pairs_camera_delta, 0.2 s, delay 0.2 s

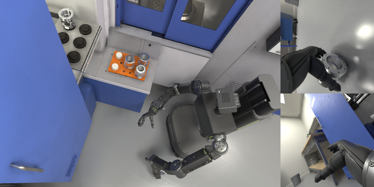R 47 223 1384, -7 94 -34, -83 -24 -50, 81, tips 12 -10 103, 18 88 105, 3 89 105, -11 90 102, -24 88 86. L 151 664 1733, 41 25 88, 13 -97 21, 81, tips 13 15 101, 18 -94 101, 3 -94 103, -10 -95 100, -24 -93 82. Base. Camera 1872, 11 -40 -91

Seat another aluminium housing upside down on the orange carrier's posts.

R: position x=+0 y=+0 z=+0 thumb thumb_x=+0 thumb_y=+0 thumb_z=+0 index index_x=+0 index_y=+2 index_z=+0 middle middle_x=+0 middle_y=+0 middle_z=+0 ring ring_x=+0 ring_y=+0 ring_z=+0 little little_x=+0 little_y=+0 little_z=+0 | L: position x=+5 y=+2 z=+10 rotation rx=+0.0 ry=-0.1 rz=+0.1 thumb thumb_x=+0 thumb_y=+0 thumb_z=+0 middle middle_x=+0 middle_y=+0 middle_z=+0 little little_x=+0 little_y=+0 little_z=+0 | base forward=+0 left=+0 turn_left=+0.0
